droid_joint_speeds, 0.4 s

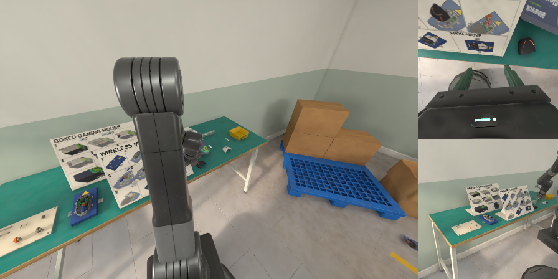R joints 12 25 105 18 36 -49, 472 -112 125, 29 13 -95, 40 -92 0, 72. Torso joints 408. Base. Head -20 34. Camera -86 -33 687, 77 -28 -57, -35 -94 0

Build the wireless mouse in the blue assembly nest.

[0.00, 0.00, 0.00, 0.00, 0.00, 0.00, 0.34, 0.000, 0.017, -0.111, -0.001, 0.00, 0.00]
